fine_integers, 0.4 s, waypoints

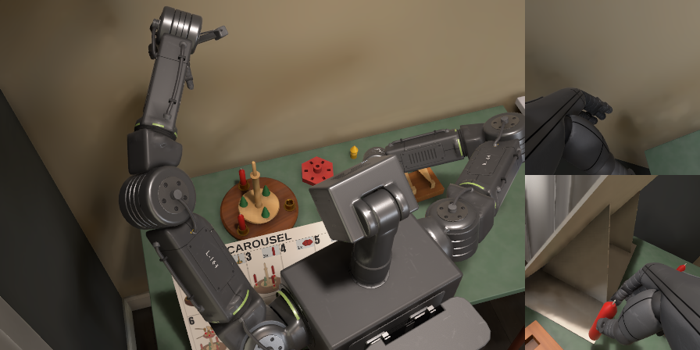R 312 -142 120, -34 9 -94, 26 97 0, 4, tips 13 29 104, 13 53 105, 6 37 53, -9 36 47, -19 35 43. L 582 100 587, 0 0 -100, -100 0 0, 81, tips 13 10 103, 18 -89 104, 3 -90 105, -11 -90 102, -24 -88 86. Base. Camera -310 340 1439, 54 -24 -80, -48 -87 -6
31162,-14224,12047,-3588,-27629,-615,388,1332,2863,10423,1306,5281,10530,583,3741,5345,-855,3608,4743,-1851,3483,4281,58171,10035,58694,-22214,22207,40,8060,1269,1035,10330,1772,-8907,10424,334,-8957,10524,-1053,-9008,10211,-2367,-8790,8572,0,0,0

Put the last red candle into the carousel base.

48544,-10208,12933,-5035,-27429,-896,0,1473,4162,9963,1510,4068,10104,578,3738,5355,-902,3548,4803,-1810,3501,4342,58155,10081,58703,-22222,22220,26,8060,1269,1035,10330,1772,-8907,10424,334,-8957,10524,-1053,-9008,10211,-2367,-8790,8572,2,4,-2
